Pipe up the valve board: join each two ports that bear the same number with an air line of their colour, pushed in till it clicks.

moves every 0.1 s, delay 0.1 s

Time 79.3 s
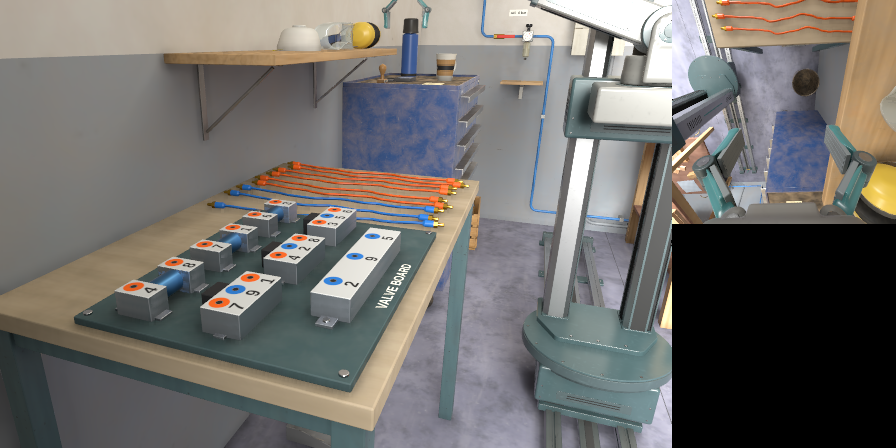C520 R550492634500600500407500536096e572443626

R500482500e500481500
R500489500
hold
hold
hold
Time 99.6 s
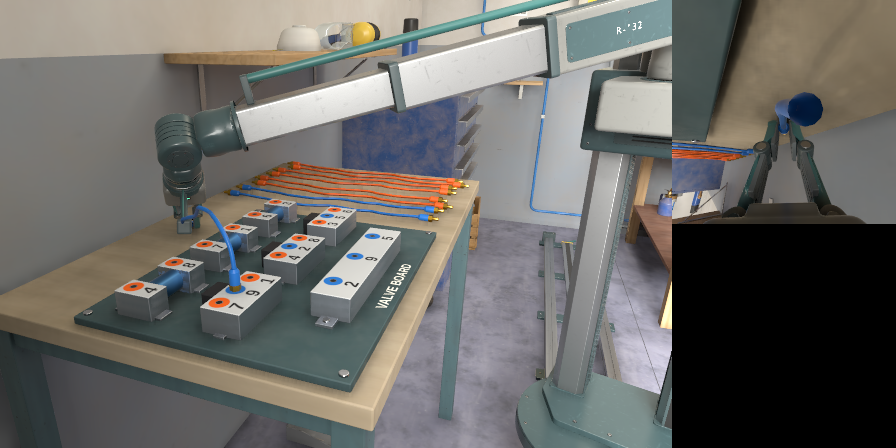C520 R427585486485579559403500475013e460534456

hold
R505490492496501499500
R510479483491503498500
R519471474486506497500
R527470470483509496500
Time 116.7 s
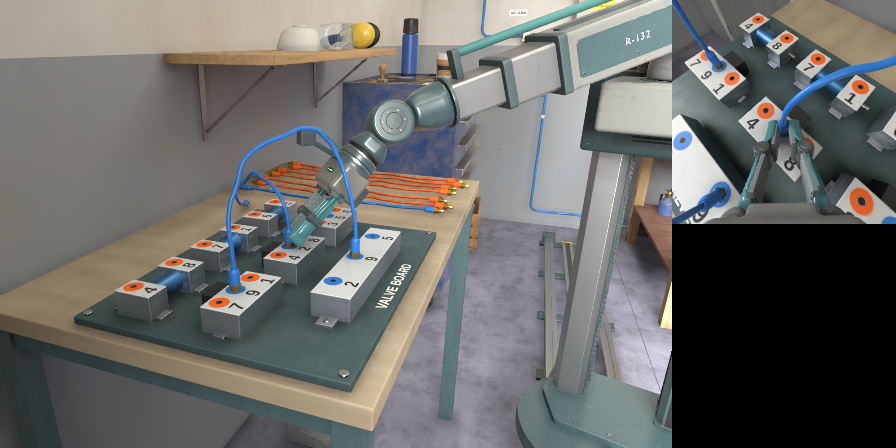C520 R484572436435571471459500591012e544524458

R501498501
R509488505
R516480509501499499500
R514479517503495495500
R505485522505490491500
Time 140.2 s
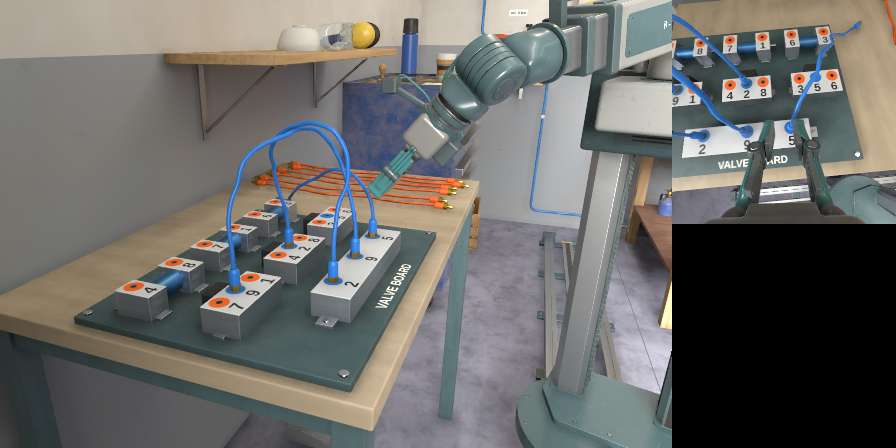C520 R517553441443578525540499592024e572504438

R485486512497479489500
R486488514498479489500
R487489515499479489500
R488489516499480488500
R488490516500480488500
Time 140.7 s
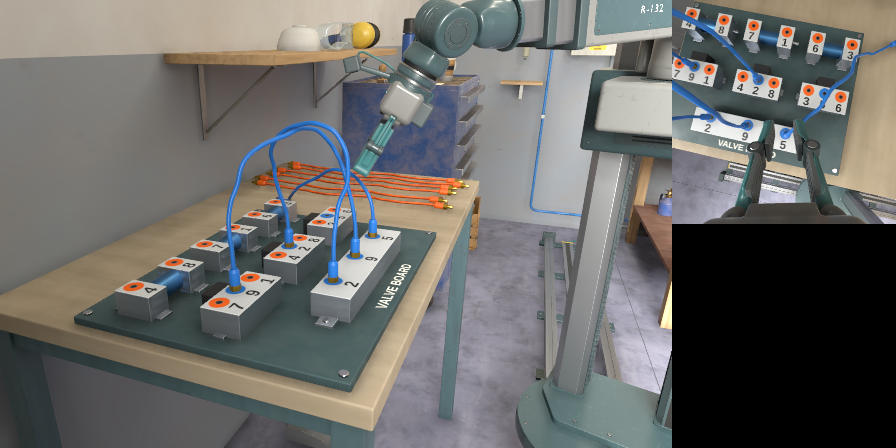C520 R510545448455589503506500600024e558492455

R488491516501479488500
R488492516502479489500
R488494517502479489500
R488496518503480489500
R488497519504480489500
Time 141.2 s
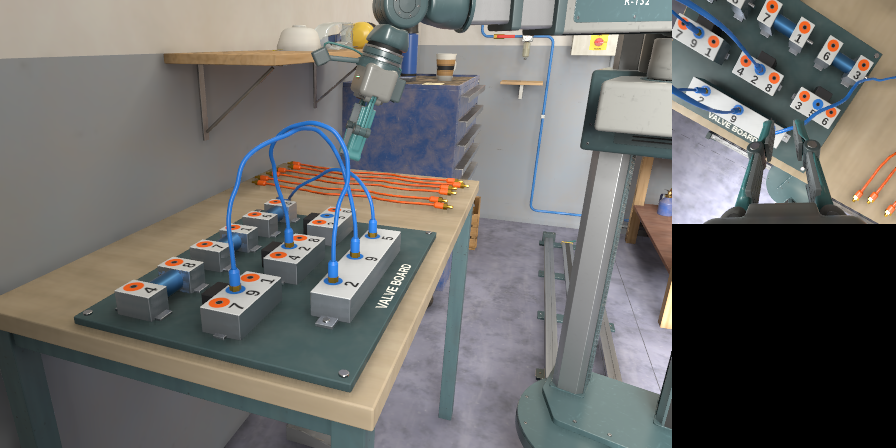C520 R505542455473596493474500597024e543486465

R488499519505479490500
R488500521505479490500
R488503521506479491500
R488504522506480491500
R487506522507479491500
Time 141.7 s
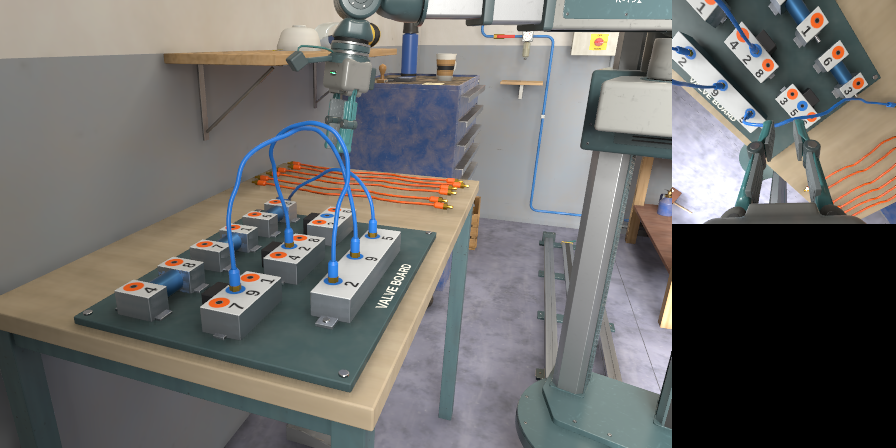C520 R500541464489599493447500585024e531485470

R487507523507479492500
R487509523508479493500
R487511523508479493500
R487512523508479494500
R486513525509479494500
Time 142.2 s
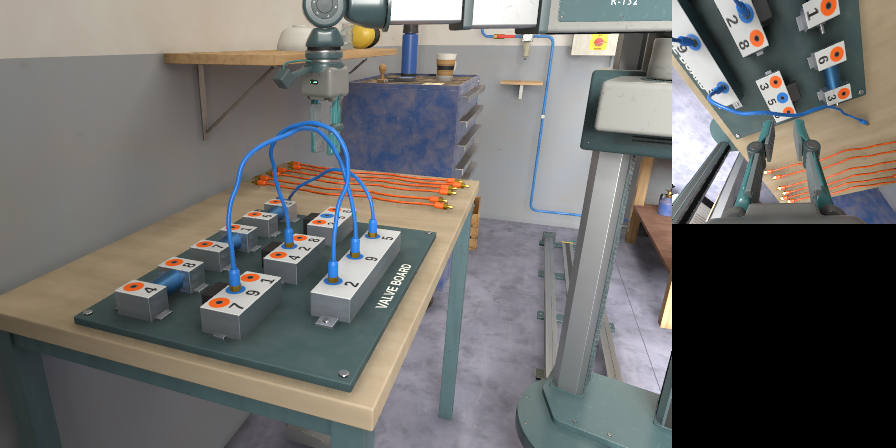C520 R494546475503600504420500561024e516489475

R486514526509479495500
R486516526509479496500
R486517526509479497500
R486518526510479497500
R485519526510479498500
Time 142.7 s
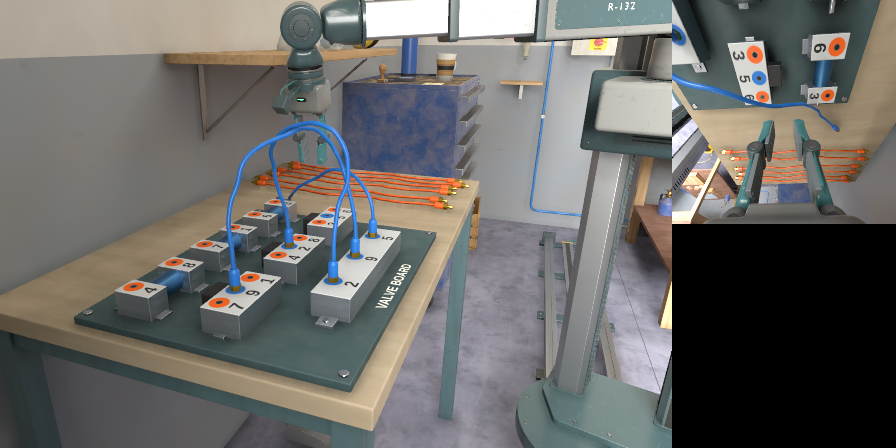C520 R488552485506598518406500534024e510494477

R485521526510479498500
R485520527510479499500
R485521527510479500500
R484520527510479501500
R485520526510479501500
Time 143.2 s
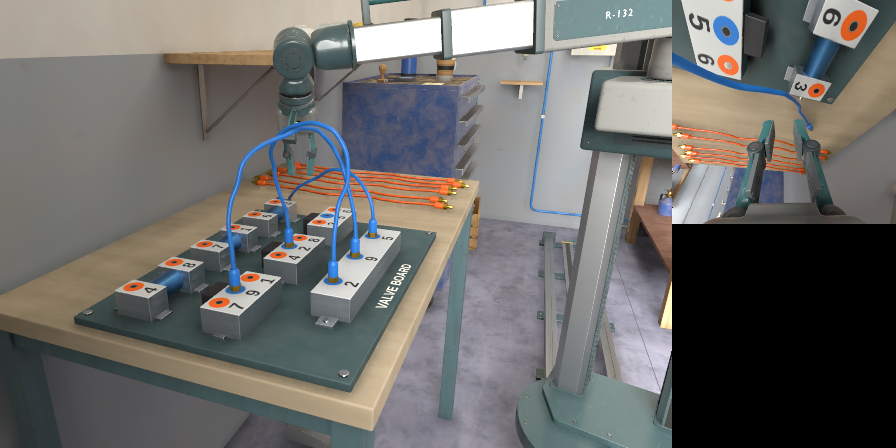C520 R482561498501594534400500502024e506504479

R485520526510479501500
R485520526510479502500
R485520525509479503500
R486518523508481503500
R489515519506485503500
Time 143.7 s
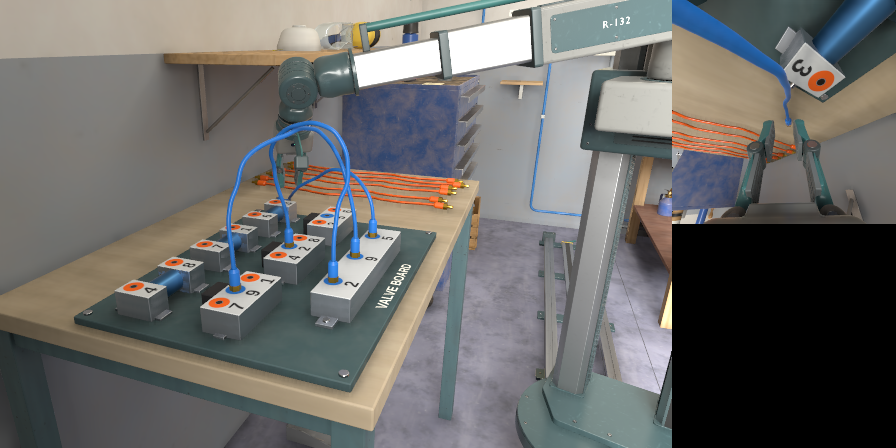C520 R474571511484587546406500466024e508517485

R492511514505488503500
R495506508
hold
hold
R500500500500500500500
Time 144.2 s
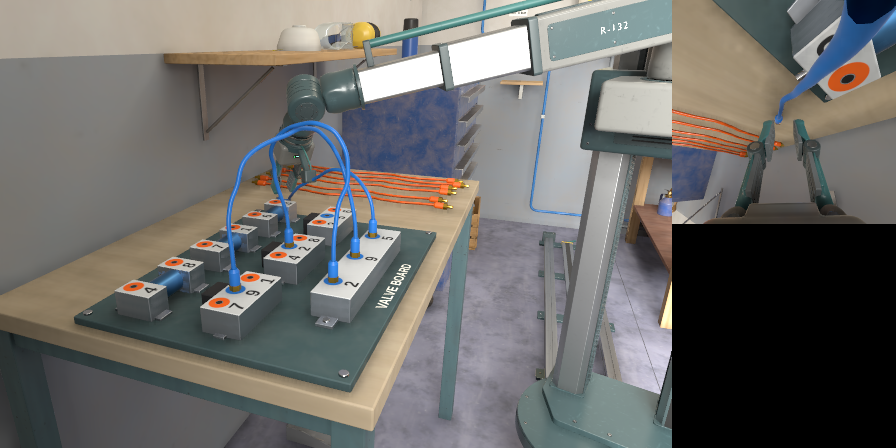C520 R471575515475584548411500454024e510521488

hold
R500501502
R496507512501505500500
R493514524501509500500
R491520528501511500500
R493521526501510500500
R495519518
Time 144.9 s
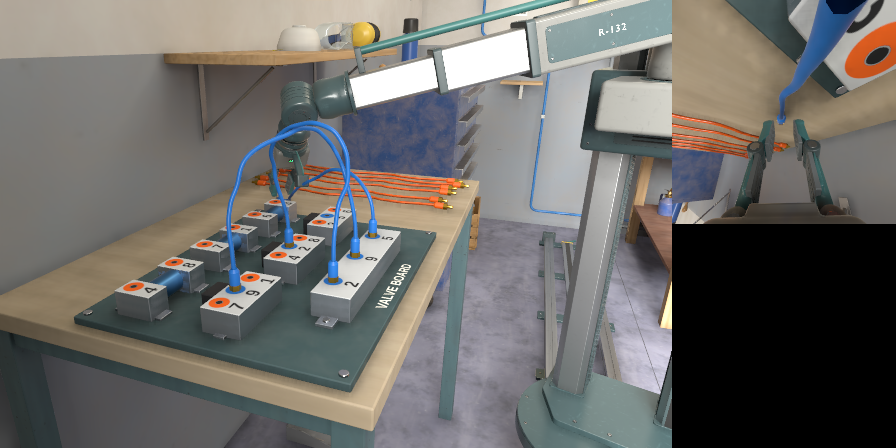C520 R469580523480584551407500463024e504527493

R497516512501503501500
R498510506
hold
hold
R500500500
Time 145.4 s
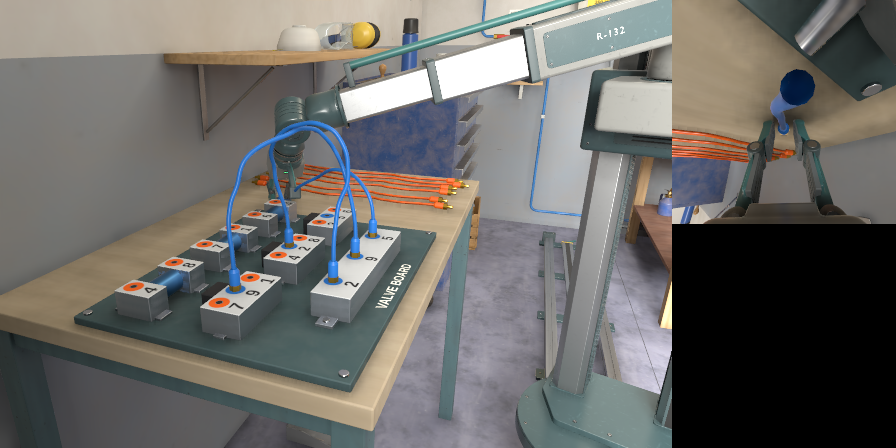C520 R468585527481583553406500467024e503531496

R500500500500500500476
hold
hold
hold
hold
hold
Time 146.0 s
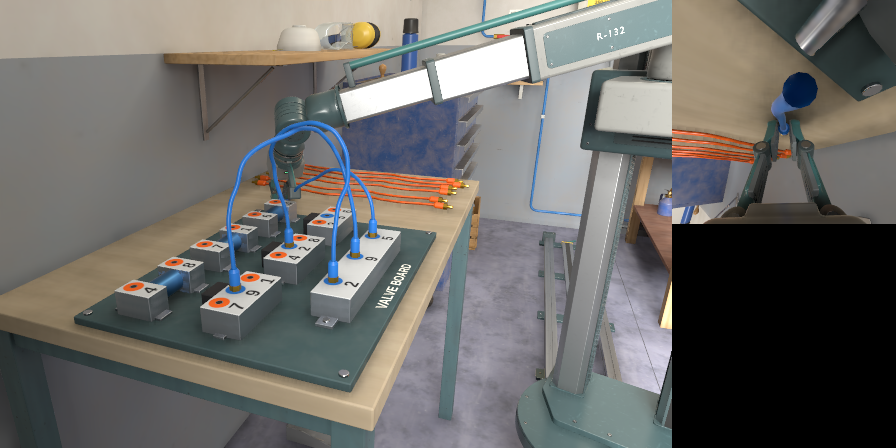C520 R468585527481583553406500467013e503531496

hold
hold
hold
hold
R505491490497501498500
R512483479493502497500
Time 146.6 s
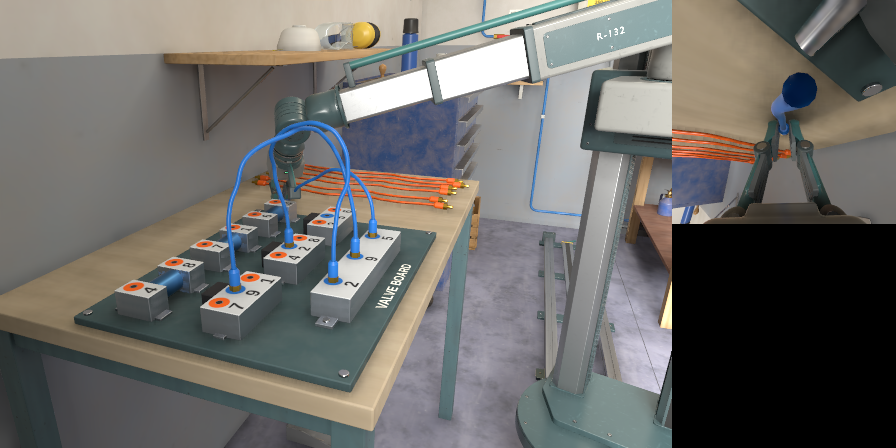C520 R468585527481583553406500467012e503531496

R524478468487504496500
R534479463483506495500
R541485463481508495500
R543490465481510495500
R539493469481511495500
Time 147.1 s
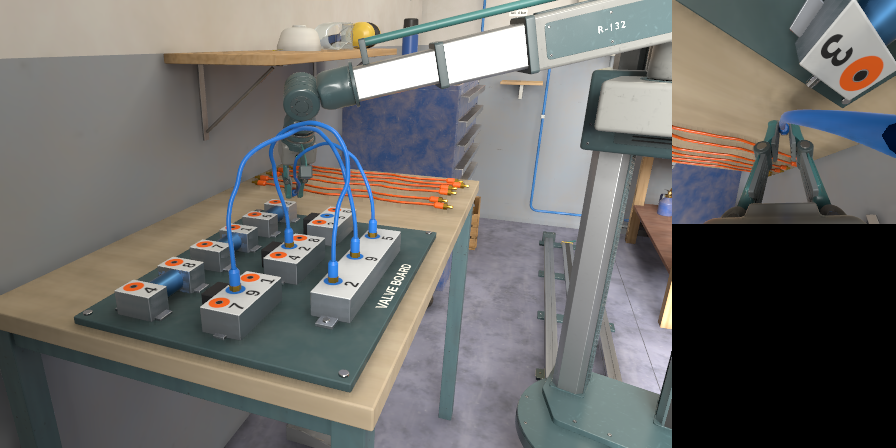C520 R479577514489592537404500474012e509519492

R533492473480511495500
R526490477480510496500
R520487479480510497500
R515485480480511498500
R512484480480511499500
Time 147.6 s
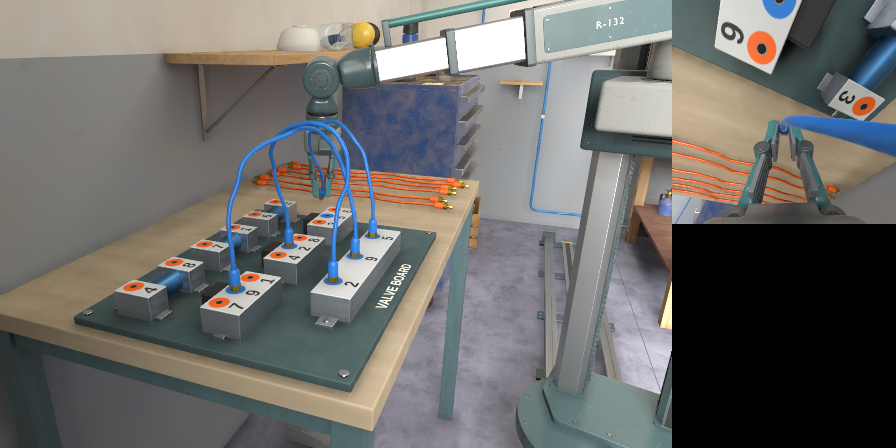C520 R493573502499600509401500490012e518512495

R509483481479510499500
R507482482479510500500
R505483482480510501500
R505485482480511501500
R504487481480511502500
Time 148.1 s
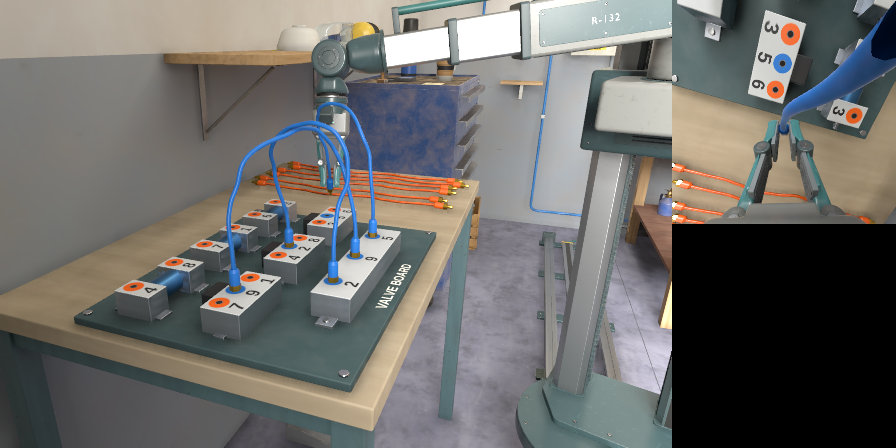C520 R497565493498597477400500506012e523506503

R503489480480511503500
R502493480481511503500
R501497479481511504500
R499502477482510504500
R497506476484510504500
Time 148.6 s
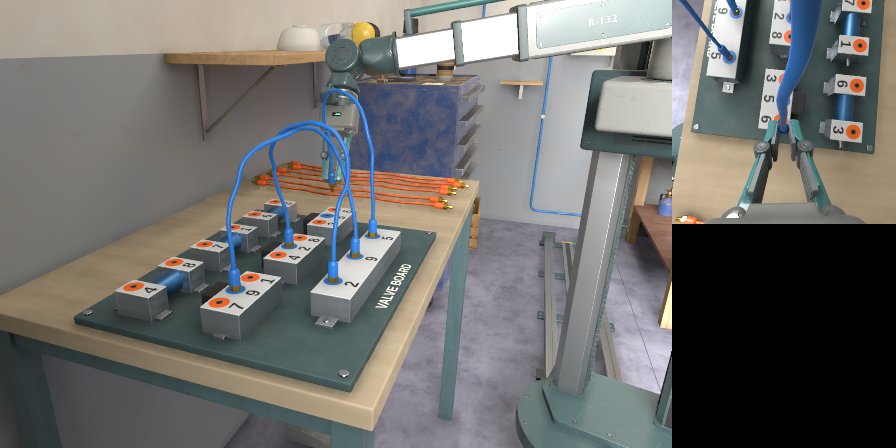C520 R498561484488586451403500524012e530508508

R495511476488507504500
R495514478492505503500
R496511485
hold
hold
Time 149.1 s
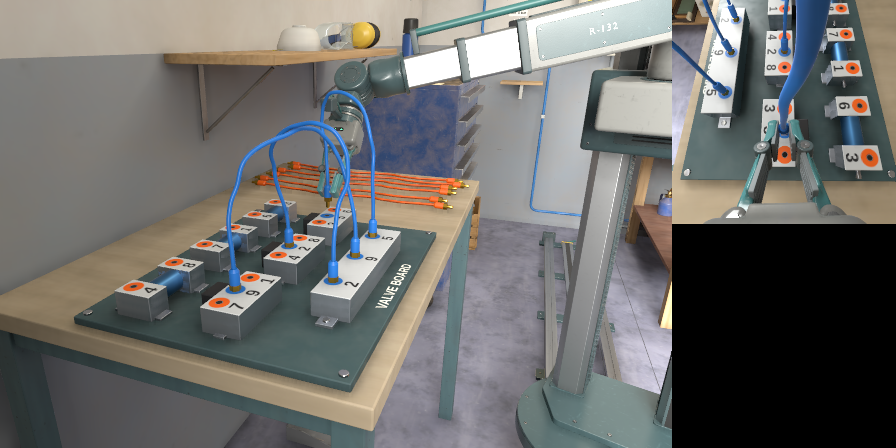C520 R496565474478575438406500534012e533517506

hold
R500505500
R500509500
R500510500
R500508500
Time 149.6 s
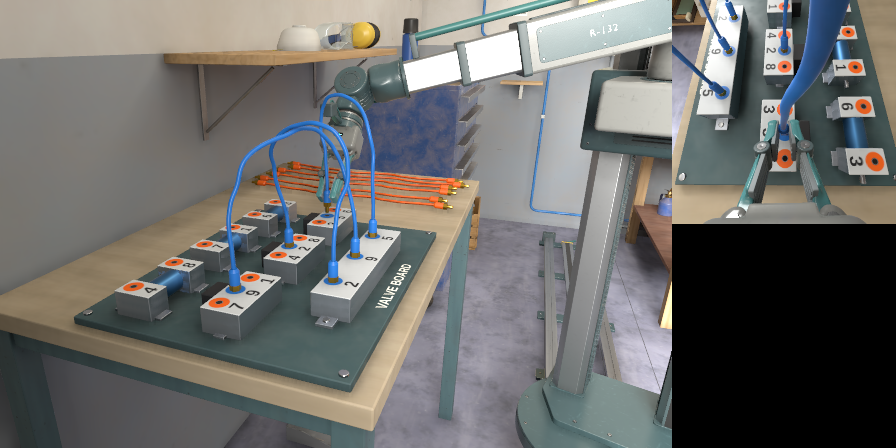C520 R496568474477575438406500534012e533518505

R500507500
R500507500
R500507500
R499509499501500499500
R499511499
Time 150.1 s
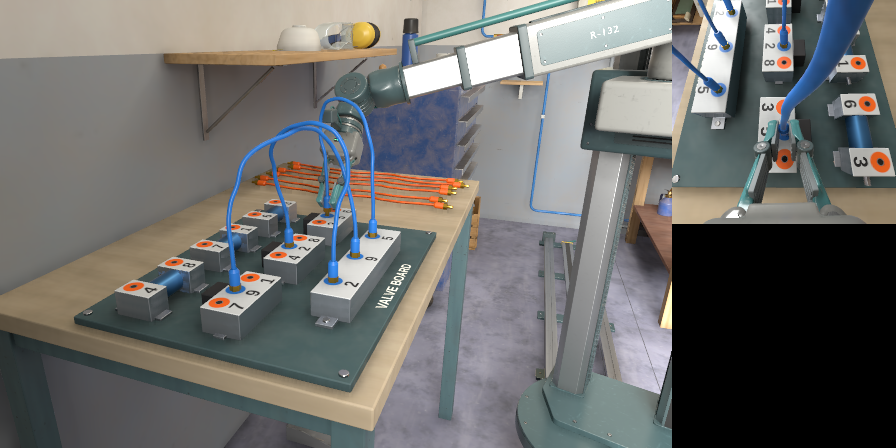C520 R496570474477575438406499534012e533521506

R499512499502500499500
R499513499503500499500
R499515499
R498517499503499498500
R498519499
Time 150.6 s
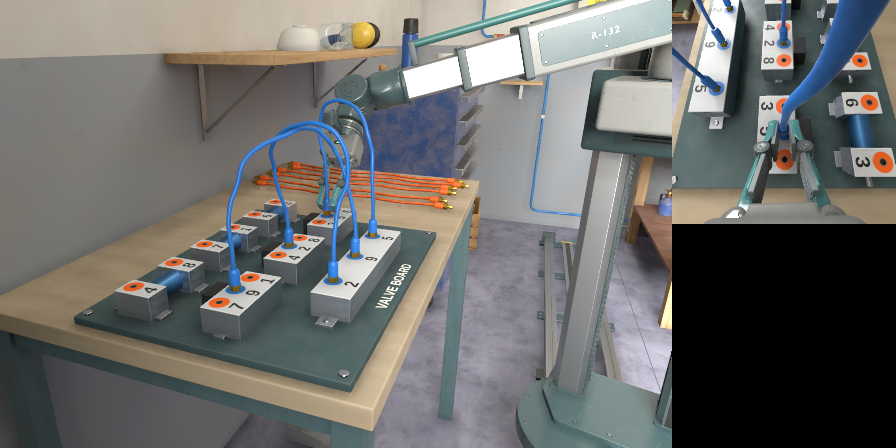C520 R496572474477575438406499534012e533522505

R499517499
hold
R499511499502500499500
R499506499501500499500
R500502499501500500500
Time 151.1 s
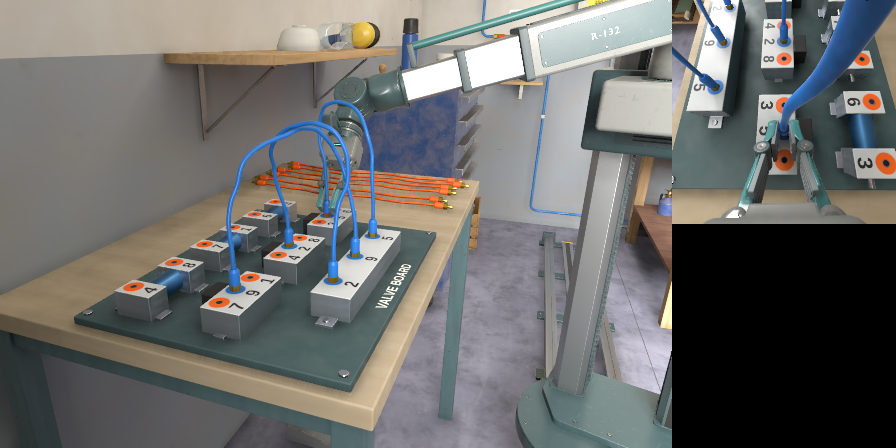C520 R496572474478575438406500534012e532523505

R500499500500500500500
R500498500
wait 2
R500499500500500500512
R501498502
R504491511
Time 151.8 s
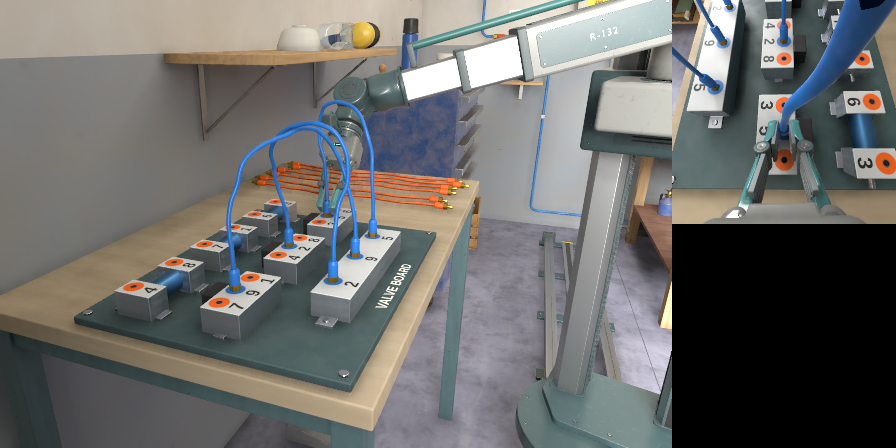C520 R496572474478575438406500534013e533522506

R508483522501501500500
R514480532504504499500
R518481536507509497500
R520490532510513495500
R518498525512516494500
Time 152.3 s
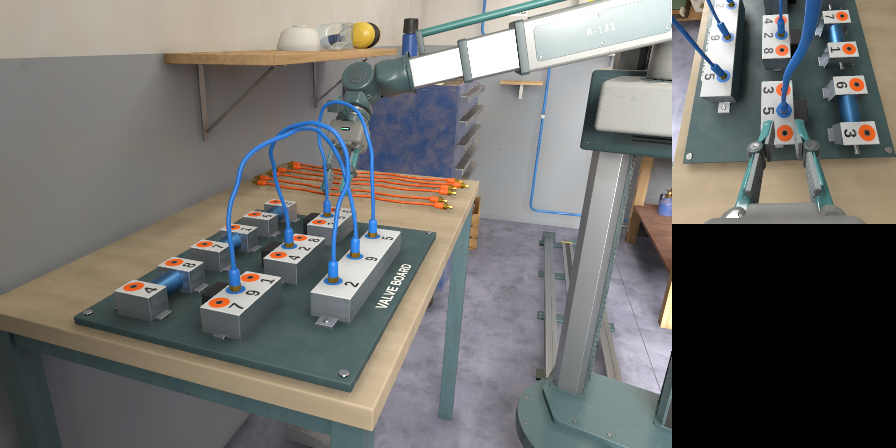C520 R501565484476578442408500538024e538515512

R517503519513517493500
R516505517513517492500
R516505516513517492500
R516505516512517491500
R516505516512518490500
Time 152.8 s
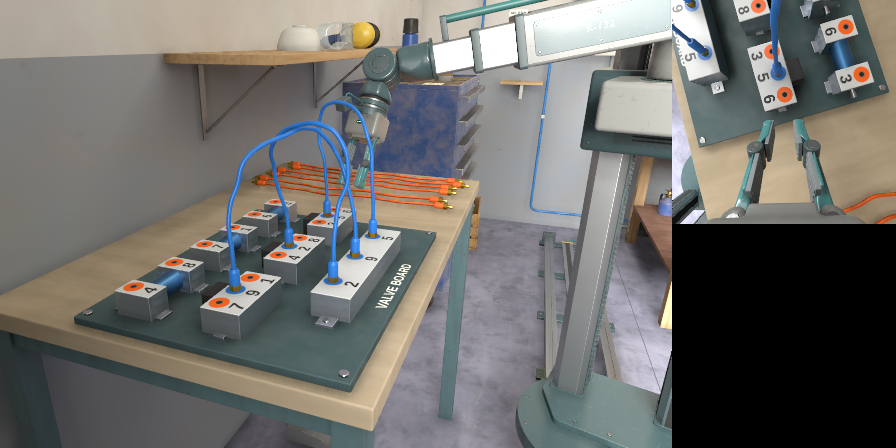C520 R509566493473590465420500561024e548509508

R516505516511518489500
R517505516510517489500
R517505516510517489500
R517504515509517488500
R517504515508517487500
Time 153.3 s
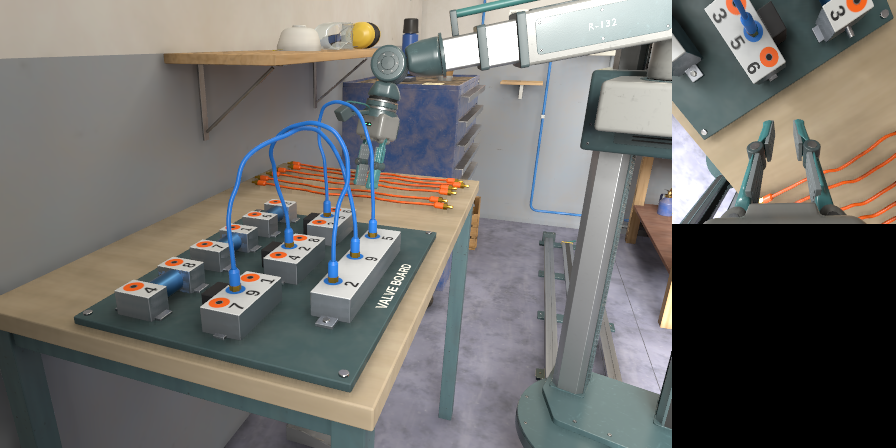C520 R516568501482597486440500580024e551508504

R517505515508517487500
R517505515507517487500
R517505515506518486500
R517504515506518486500
R517504515505517485500
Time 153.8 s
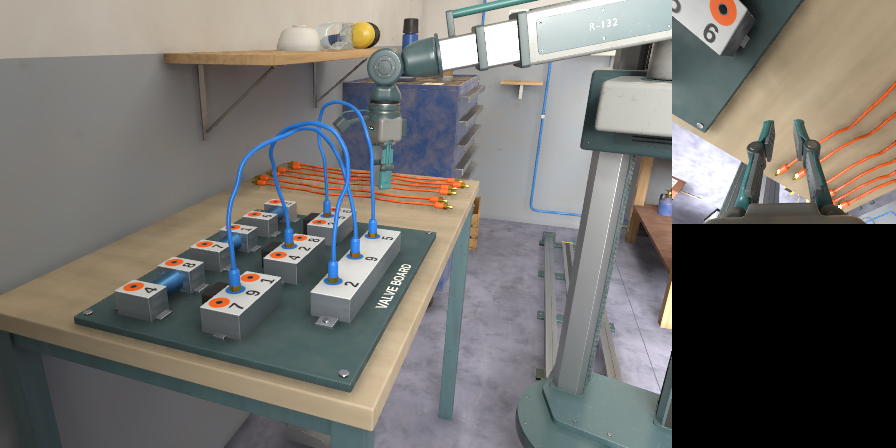C520 R524570507501600500464500593024e548508503

R518504514504517485500
R517504514503517485500
R517504514502517485500
R517504514501517485500
R517504514501517485500
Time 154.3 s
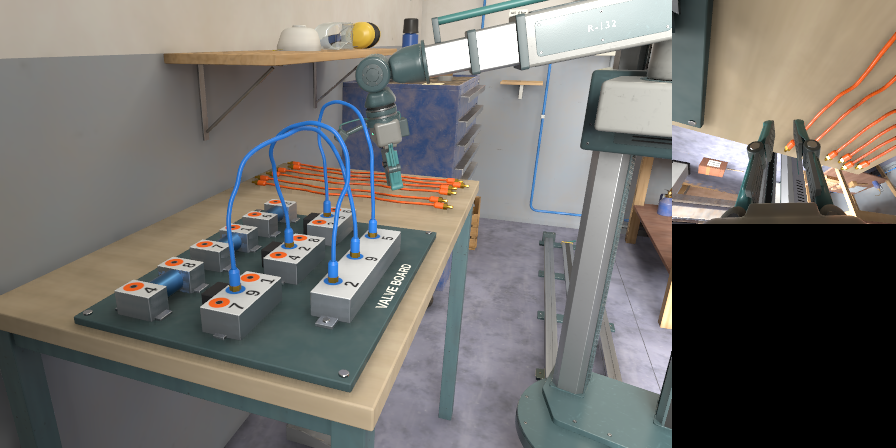C520 R532572514524597502490500600024e542511508

R517504513500517485500
R517504513499517485500
R517504513498517485500
R517504514498517485500
R516503513497516486500
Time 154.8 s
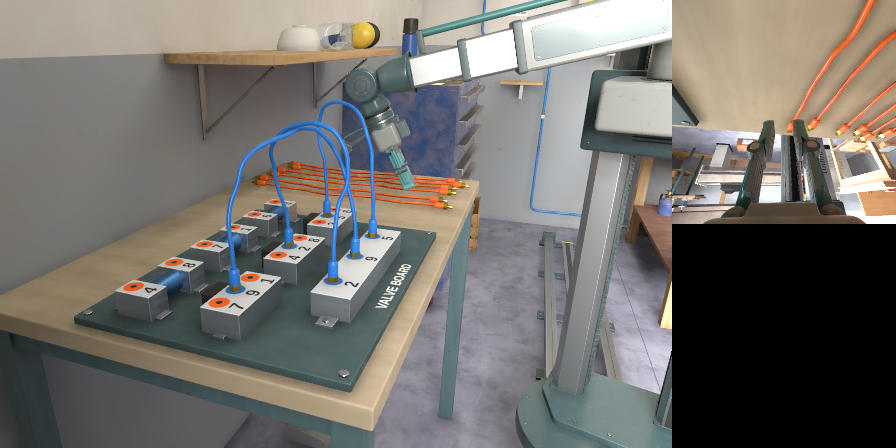C520 R540574520545589492517500599024e538517518

R515503511497515488500
R512502509497512490500
R509502507497510492500
hold
R502501502
